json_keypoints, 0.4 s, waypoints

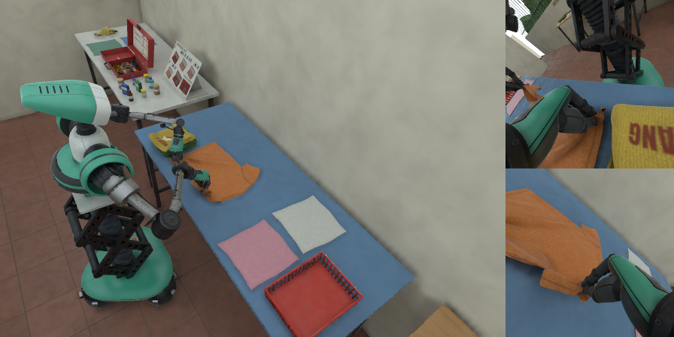R 452 -163 110, 5 0 -100, 100 1 5, 0, tips 14 40 125, 22 48 125, 7 52 126, -13 47 121, -27 49 109. L 442 177 28, -3 -2 -100, 66 75 -3, 0, tips 16 -39 126, 21 -54 127, 6 -53 126, -12 -48 122, -28 -49 109. Base. Camera -50 -1226 1395, 44 56 -70, 83 -56 7
{"right": {"points": [446.6, -163.7, 230.2, 442.3, -163.5, 109.9, 462.3, -163.2, 110.9], "thumb": [14.4, 39.9, 125.0], "index": [22.3, 47.9, 124.9], "middle": [7.1, 51.9, 125.5], "ring": [-12.8, 47.1, 121.2], "little": [-27.5, 48.7, 108.9]}, "left": {"points": [445.5, 178.8, 148.4, 448.5, 184.2, 28.1, 435.3, 169.2, 28.8], "thumb": [15.6, -38.8, 125.7], "index": [21.5, -53.6, 126.6], "middle": [5.7, -52.9, 125.9], "ring": [-12.3, -47.9, 122.0], "little": [-27.9, -48.9, 109.3]}, "base": [0.0, 0.0, 0.000]}

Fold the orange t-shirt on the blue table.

{"right": {"points": [445.8, -163.3, 229.9, 441.5, -163.2, 109.6, 461.5, -162.9, 110.5], "thumb": [21.1, 81.6, 100.7], "index": [17.8, 26.7, 113.4], "middle": [4.9, 39.3, 119.2], "ring": [-12.7, 46.9, 121.2], "little": [-27.0, 49.1, 108.7]}, "left": {"points": [444.5, 178.8, 146.9, 447.7, 184.2, 26.6, 434.3, 169.4, 27.3], "thumb": [21.1, -83.3, 100.0], "index": [18.5, -26.6, 112.9], "middle": [5.1, -40.2, 119.0], "ring": [-12.8, -47.5, 121.9]}}
